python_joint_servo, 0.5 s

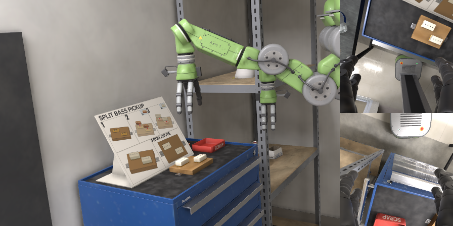R joints -6 -59 96 81 106 164 22, 348 -170 1083, 0 0 -100, 0 100 0, 126, tips 18 -74 147, 18 74 147, -18 74 147, -18 -74 147. L joints 3 33 82 2 72 -162 159, 592 220 1245, 0 0 -100, 0 -100 0, 126, tips 18 74 147, 18 -74 147, -18 -74 147, -18 74 147. Torso joints 835. Base. Camera 249 1535 1484, 30 -94 -19, -95 -29 -9
right.servo_j([-0.111, -1.033, 1.677, 1.416, 1.845, 2.862, 0.385])
right.gripper.move(0.126)
right.move_thumb(0.018, -0.074, 0.147)
right.move_index(0.018, 0.074, 0.147)
right.move_middle(-0.018, 0.074, 0.147)
right.move_ring(-0.018, -0.074, 0.147)
left.servo_j([0.048, 0.581, 1.435, 0.033, 1.257, -2.820, 2.779])
left.gripper.move(0.126)
left.move_thumb(0.018, 0.074, 0.147)
left.move_index(0.018, -0.074, 0.147)
left.move_middle(-0.018, -0.074, 0.147)
left.move_ring(-0.018, 0.074, 0.147)
torso.move(0.835)
base.move(0.000, 0.000, 0.000)

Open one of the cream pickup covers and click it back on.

right.servo_j([-0.105, -1.075, 1.675, 1.467, 1.847, 2.862, 0.380])
left.servo_j([0.042, 0.547, 1.505, 0.008, 1.265, -2.832, 2.795])
base.move(0.069, 0.030, 0.031)
